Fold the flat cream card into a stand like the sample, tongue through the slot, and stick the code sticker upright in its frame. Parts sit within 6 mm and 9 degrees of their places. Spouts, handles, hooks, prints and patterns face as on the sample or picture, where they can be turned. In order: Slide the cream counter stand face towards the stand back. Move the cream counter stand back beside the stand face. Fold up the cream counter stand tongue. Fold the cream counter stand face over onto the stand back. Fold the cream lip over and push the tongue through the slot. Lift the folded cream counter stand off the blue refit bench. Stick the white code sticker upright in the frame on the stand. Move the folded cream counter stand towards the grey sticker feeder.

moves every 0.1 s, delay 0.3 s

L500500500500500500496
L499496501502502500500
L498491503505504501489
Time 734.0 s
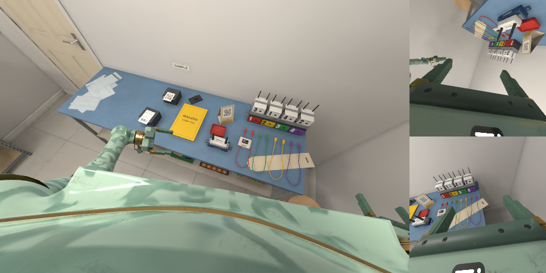C561 R650637263532542585594499465110e577591175 L460660333594535503493510599110e418605269

L497483506510508502500
L495475508515512503489
L493469511518515503500
L493467513520517503488
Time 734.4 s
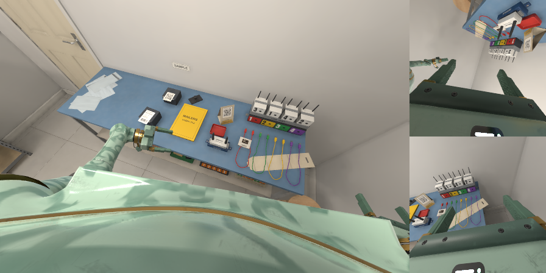C561 R650637263532542585594499465110e577591175 L460657334593536500499503600095e417604270

L493466513521517503500
L492465513521517503488
L492466513520517503500
L492466513520517503489e495488518
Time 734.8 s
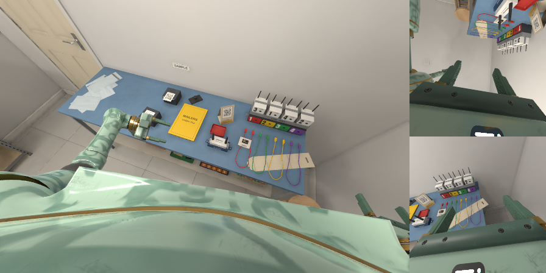C561 R650637263532542585594499465110e577591175 L457645339590542491520479596072e413602274

L492466513521517503500
L493466514521517503488
L492466514521517504500
L492466514520517504489
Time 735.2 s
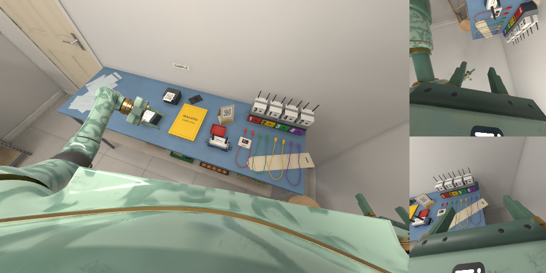C561 R650637263532542585594499465110e577591175 L454631344585550483543454578049e410597280

L492466514520517503500
L492466515521518503488e498483519
L491466515521517503500e499483519
L492466515520517504493e497481518
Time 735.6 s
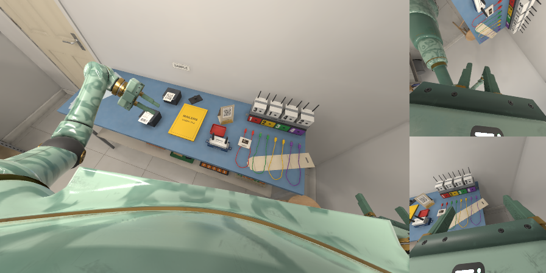C561 R650637263532542585594499465110e577591175 L451616350577561479562438548026e407590288

L493466514520517504500e492477516
L493468514519516503495e491476514
L494473512516513502500e492479511
L495481509511509502500e493484507
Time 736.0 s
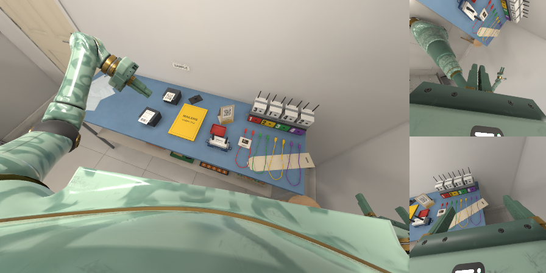C561 R650637263532542585594499465110e577591175 L447602356568571481573433511005e405582296

L497489505507505501500e495490504
hold
hold
hold
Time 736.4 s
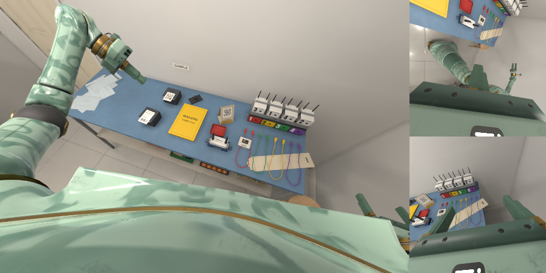C561 R650636263532542585594499465110e577591175 L445592361562577485575436484000e402574301

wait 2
R499500503499499498500
R499502507498498495500
R499503513497496492500
R498505518496495489500e507504507
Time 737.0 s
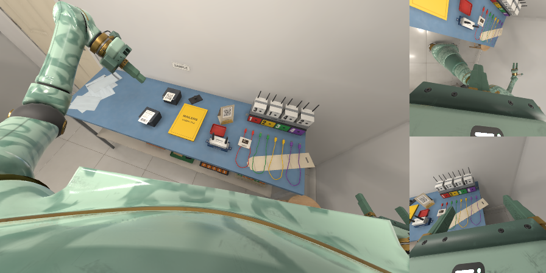C561 R650637263532542585594498466110e577591175 L445592361562577486575436483000e401573301

R497505524495493485500e510504509
R496504528493491482500e511506512
R495503533493490478500e511507515
R494501538493488474500e513508517
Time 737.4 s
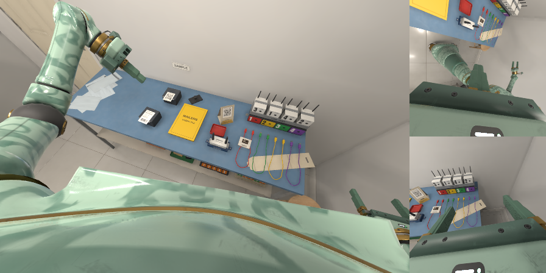C561 R649638269532542585595485471110e579593177 L445592361563577486575436483000e401573301

R493498543492487469500e515508519
R491493548493486465500e516507521
R487487552494484461500e517506523
R484481554494483457500e518506525
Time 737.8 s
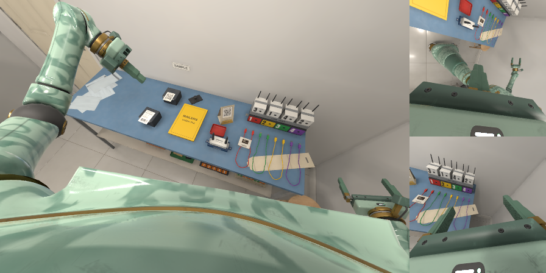C561 R647639286533539586583445493110e585597186 L445592361563577486575436483000e401573301

R480474556496483452500
R475466557499482447500
R470458556501482443500
R466450554504483439500
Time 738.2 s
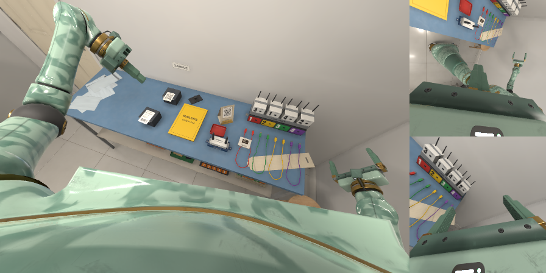C561 R641634306533528590543411512110e590599194 L445592361562577486575436483000e401573301

R461442550509485436500
R456436545513486433500
R451432537517488430500
R448430528522490428500
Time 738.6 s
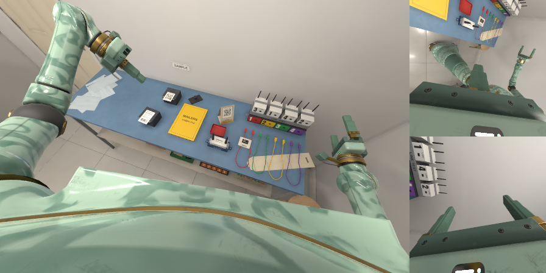C561 R629615330521501598458410510110e599600206 L445592361562577486575436483000e401573301

R446432519527492428500e527482533
R445439510532493428500
R446448501535494429500
R448460494538494430500
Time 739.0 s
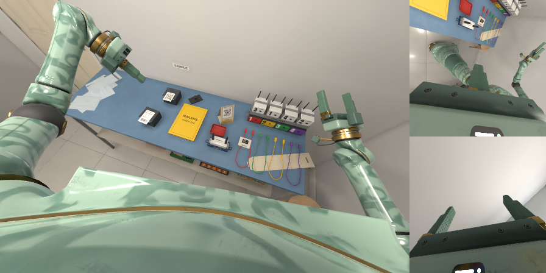C561 R608587345488468594402490484110e608597220 L445592361562577486575436483000e401573301

R453474489540494432500
R460488486541492434500
R470502484540490436500
R482514484538487439500
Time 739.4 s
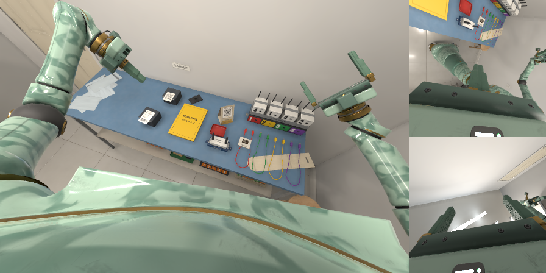C561 R585567345440462571445584499110e618588233 L445592361562577486575436483000e401573301

R493523484536484442500
R504530485533482445500e512473513
R513534485528480449500e509477511
R520536486523478452500e508478509
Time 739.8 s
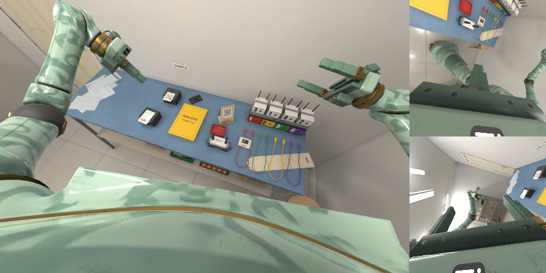C561 R574570339411499545525583550110e626576241 L445592361562577486575436483000e401573301

R526536487519477455500e507479508
R531534487515477459500e505483507
R535530487511477462500e504485506
R537526487507478466500e503487507
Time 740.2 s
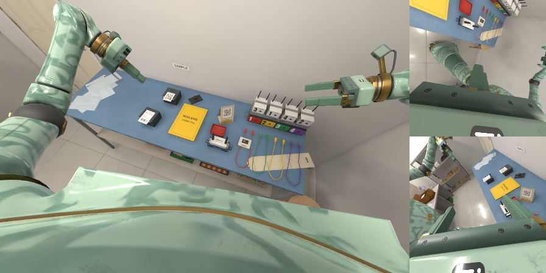C561 R581586333421555526543521588110e631563246 L445592361563577486575436483000e401573301

R537520489504479469500e503486506
R537516490502481471500e502488505
R536511491501482474500e502489504
R533507491500484477500e502491503
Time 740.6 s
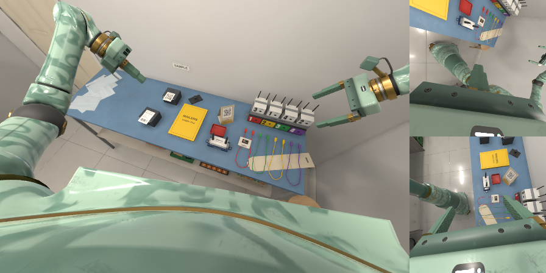C561 R594597328446583515520495598110e632559248 L445592361563577486575436483000e401573301

R530504492498487480500e501493503
R527501493498489483500e501493502
R524499494498490486500e501494502
R520498495498492488500e501494502
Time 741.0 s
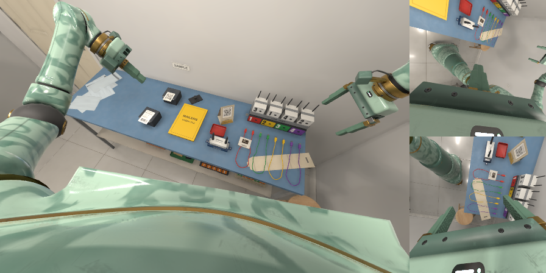C561 R609601324476597506492492599110e633554249 L445592361563577486575436483000e401573301

R516498496498494491500e500497502
R512498497498496493500
R507499498499498495500
R503499499
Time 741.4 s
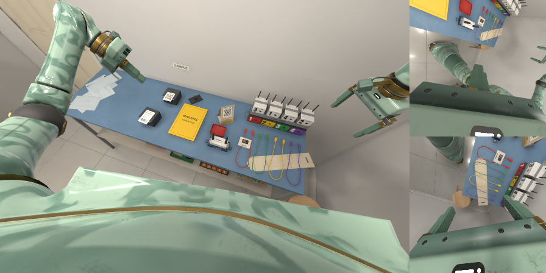C561 R619601322495600501478498597110e633552250 L445592361563577486575436483000e401573301

hold
hold
hold
B503498498
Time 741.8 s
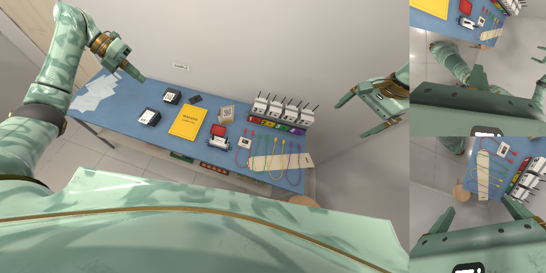C561 R621601322500600500475500597110e634551250 L445592361563577486575436483000e401573301

B507495493
B512492488
B516489484
B520486481
B523484478
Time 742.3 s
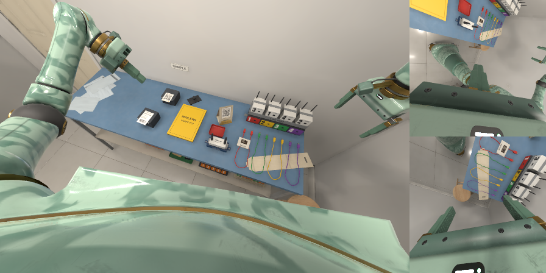C561 R621600322500600500475500597110e634551251 L445592361563577486575436483000e401573300

B525483476
B526482475
B525482475
B524483477
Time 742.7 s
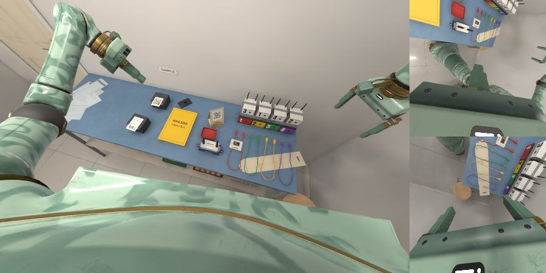C561 R621601322500600500475500597110e632551250 L445592361563577486575436483000e400573299

L500499499 B522485479
B519487482
B514490486
B509494491
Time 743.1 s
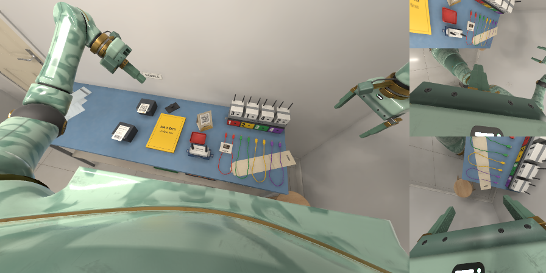C561 R621601321500600500475500597110e632551250 L445592361562577485575436483000e399573299

hold
hold
hold
hold
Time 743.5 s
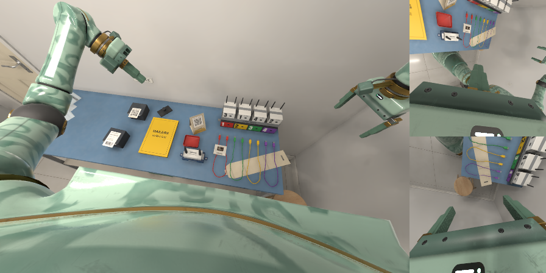C561 R621601321500600500475500597110e633551250 L445592361562577485575436483000e401573300

hold
hold
hold
hold
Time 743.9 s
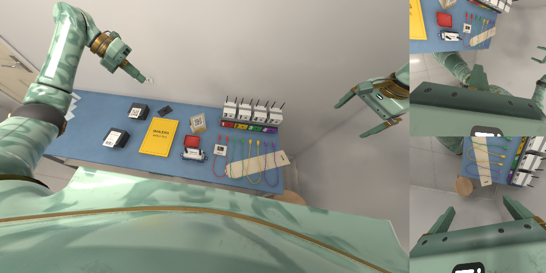C561 R621600322500600500475500597110e634551250 L445592361563577486575436483000e401573301

hold
hold
R500502500 L500502500e496499500
R501506500 L501506500e493499499
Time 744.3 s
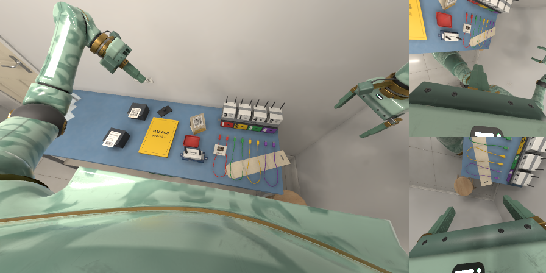C561 R621601322500600500475500597110e634551250 L445592361563577486575436483000e401573301

R500509500e501505500 L500509500e491501499
R499512499e502506500 L499511499e492505499
R499515499e501511500 L499515499e492509499
R500518499e501516500 L500518499e493512499
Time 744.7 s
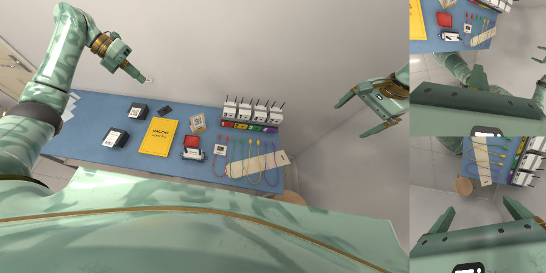C561 R621601322500600500475500597110e633551250 L445592361562577486575436483000e399571300

R501522500e501518500 L500522500e494515499
R500525500e501520500 L500525500e495517499
R500527500e500522500 L500527500e496519499
R500525499e500522500 L500525499e497519499
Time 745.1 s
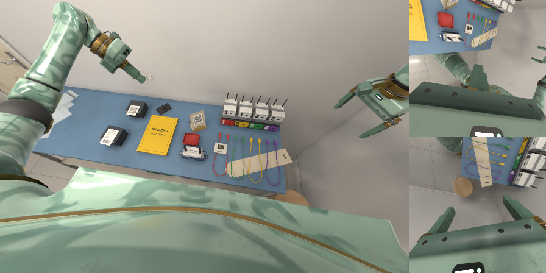C561 R621601321500600500475500597110e634548250 L445592361562577486575436483000e397567300

R500520499e501519500 L500520499e497517500
R500520499e501519500 L500520499e497517500
R500521499e501520500 L500521500e498518500
R500520500e501519500 L499520500e498518500
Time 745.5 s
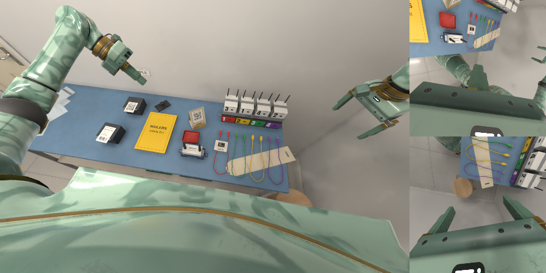C561 R621603321500600500475500597110e634548250 L445594360562577485575436483000e395566299

R500519500e501519500 L500519500e498518500
R500521500e500520500 L500521499e498519500
R500521499e500520500 L500521499e498518500
R500518499e501518500 L500518499e498517500
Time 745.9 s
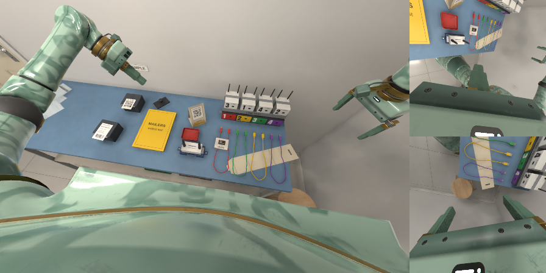C561 R621602321500600500475500597110e634547250 L444594360563577486575436483000e394565299

R500518499e501518500 L500518500e498517501
R499521500e501519501 L500521500e498519501
R499523500e500522501 L499523500e498520500
R500520500e501520501 L500520500e498519500
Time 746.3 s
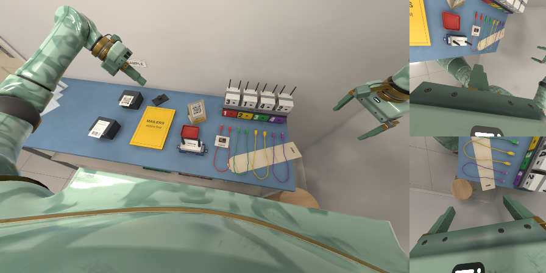C561 R621602321500600500475500597110e634547249 L445594360563577486575436483000e393564299

R500520500e501520500 L500520499e498519500
R500519500e501519500 L500519499e498519501
R500521499e501520500 L500521499e498519501
R500521499e501520500 L500521500e498519501
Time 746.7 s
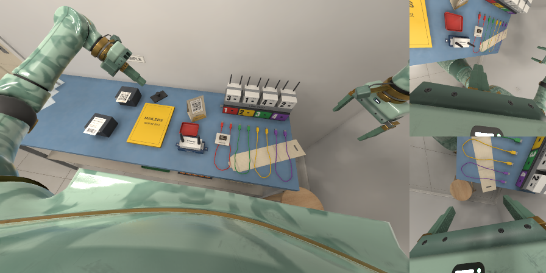C561 R621602320500600500475500597110e635546249 L445594359563577486575436483000e392563298

R500521500e501521501 L500521500e498519501
R500520500e501520501 L500520500e498519501
R500520499e501520501 L500520499e498519501
R500519499e501519500 L500519499e498519501
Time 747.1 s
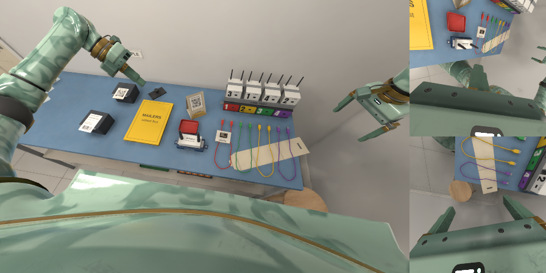C561 R621603319500600500475500597110e635547248 L444594358562577486575436483000e391563298

R500519499e501519501 L500519499e498519501
R500521500e501520501 L499521500e498519501
R500521500e501520501 L499520500e498519501
R500519500e501519501 L500519500e498518501
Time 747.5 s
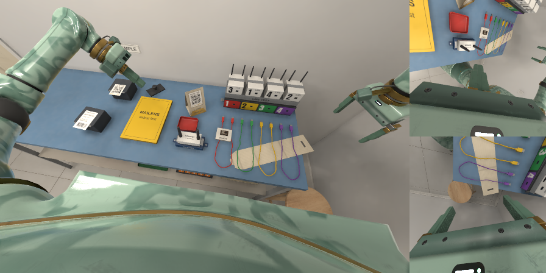C561 R621602318500600500475500597110e635545247 L444594357562577486575436483000e390562297

R500517500e501518501 L500518500e498517502
R500519499e501518501 L500519499e498518501
R500519499e501518501 L500518499e497517501
R500519499e502518501 L500519500e497517501
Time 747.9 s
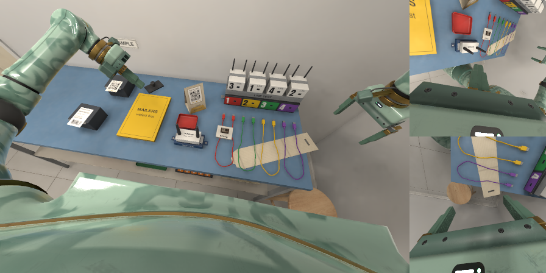C561 R620603317500600500475500597110e635545246 L444594356563577486575436483000e389561295

R500520500e502519501 L500520500e497519502
R500521500e502521501 L500521499e497520502
R500521500e502522501 L500521499e497520501
R500520499e502521501 L500520500e497519501
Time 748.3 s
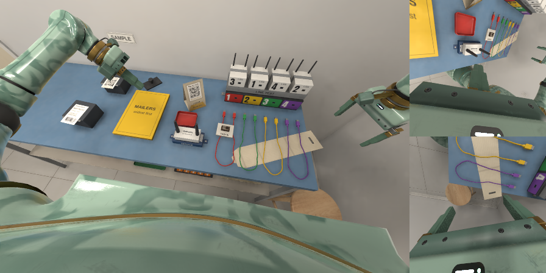C561 R620603314500600500475500597110e636545244 L444594354562577486575436483000e387561294

R500520499e502520501 L500520500e497519502
R500519500e502520501 L500520499e497519502
R500518500e502519501 L500518499e496518501
R500516499e502519501 L499515499e496516502
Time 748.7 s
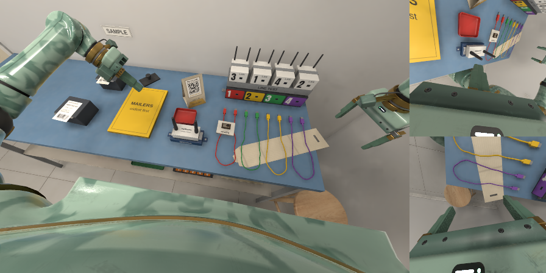C561 R620602312500600500475500597110e636544242 L443594352562577486575436483000e385559292

R500512499e502516501 L499512500e496513502
R499508499e501510501 L500508500e497508501
R500505499e501505500 L500504499e499504501
R500502499 Le499501500
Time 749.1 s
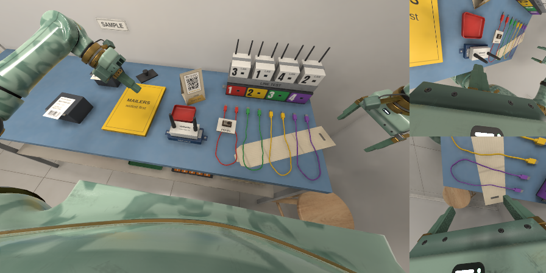C561 R619601310500600500475500597110e636544239 L443592349562577486575436483000e383558289

hold
hold
R501501501
R504503505
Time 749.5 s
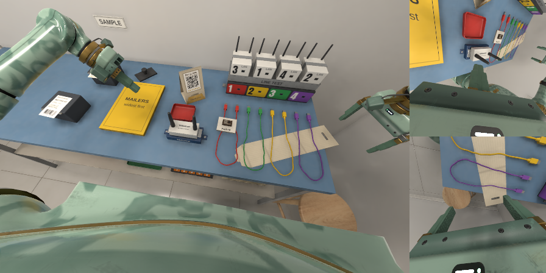C561 R619600309500600500475500597110e637544238 L442591348562577486575436483000e382558289

R508507511
R515512520
R520517527
R522523530
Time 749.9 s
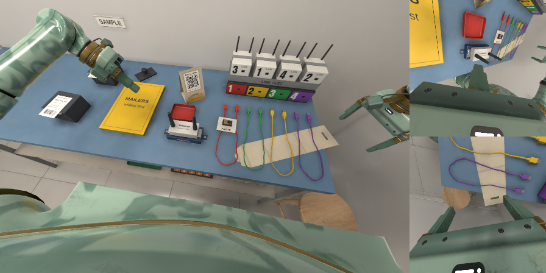C561 R620601310500600500475500597110e637544239 L443591348563577486575436483000e382558289

R521528528
R517533523
R513536518
R510537514
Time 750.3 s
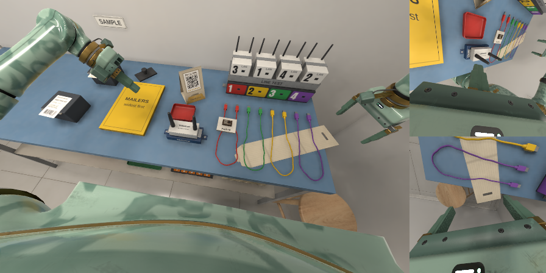C561 R628609321500600500475500597110e634548248 L443591348562577486575436483000e382558289

R508537510
R506530507
R504521505
R502510503
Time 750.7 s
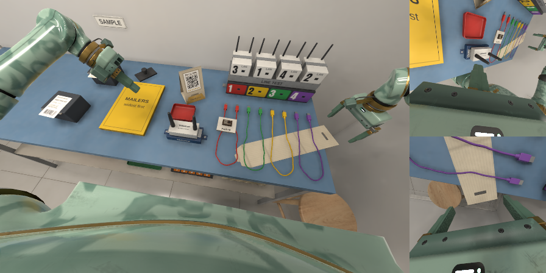C561 R633624328499600499475500597110e628554257 L443591348562577486575436483000e382558289

hold
R500500499
R500500499
hold
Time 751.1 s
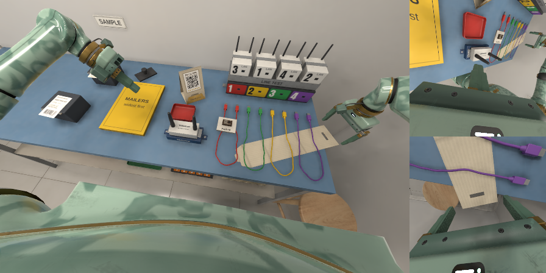C561 R635631330500600500475500597110e625559261 L443591348562577486575436483000e382558289

hold
R499507500
R499514500500499500500
R500517500
R500516500
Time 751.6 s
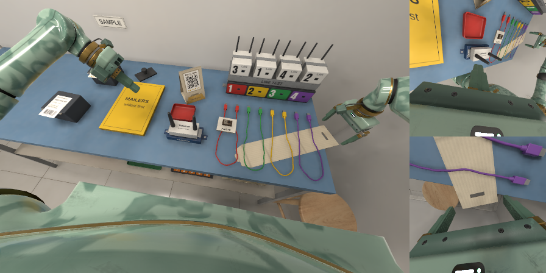C561 R635631330500600500475500597110e625559261 L443591348563577486575436483000e382558289

R500514499
R500510499
R500507500
R500506500
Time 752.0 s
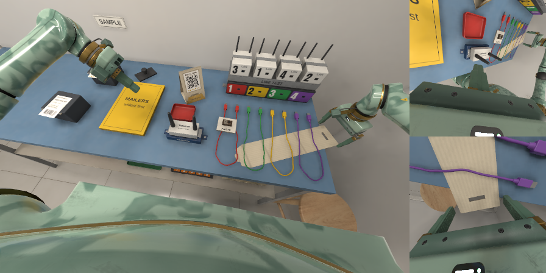C561 R635638330500600500474500597110e623562262 L443591348562577486575436483000e382558289

hold
hold
hold
R500502499499500500497
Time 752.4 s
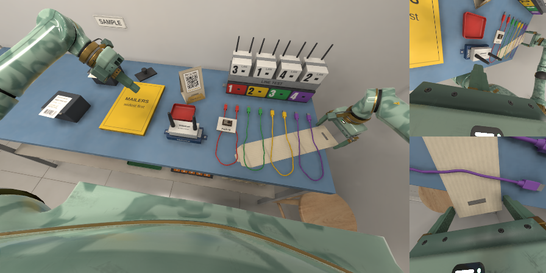C561 R635641330500600500474500597110e622563263 L443591348563577486575436483000e382558289

hold
R500501499499500500497
hold
R500502499500500499497
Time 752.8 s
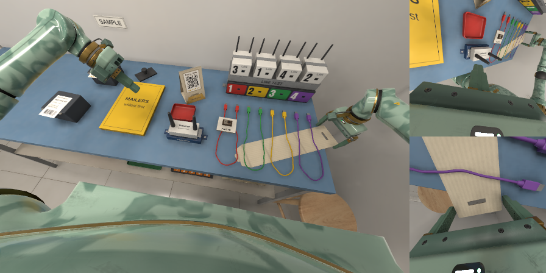C561 R635641330500600500474500597107e622563263 L443591348563577486575436483000e382558289

hold
hold
R500501499499500500500
hold
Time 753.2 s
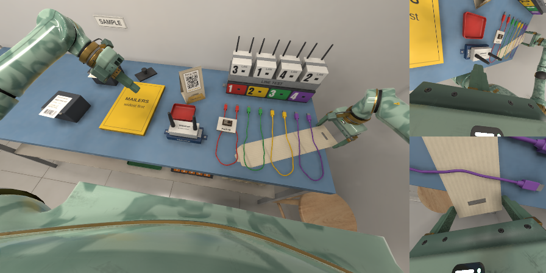C561 R635641330500600501474499597103e622563263 L443591348563577486575436483000e382558289

hold
R500500494500501500500
R500499489
R501499483499503500500
R501499480499504500500
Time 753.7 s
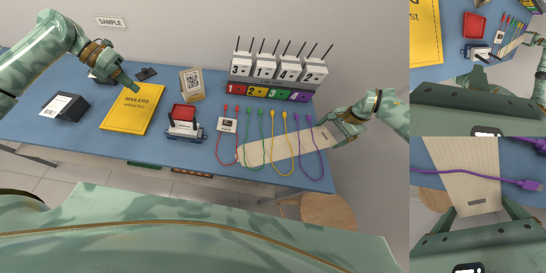C561 R635641330500600500474500597103e622563263 L443591348563577486575436483000e382558289

R502499477500505500500
R502499477500505500500
R501500476500504500497
R501500477500504501500
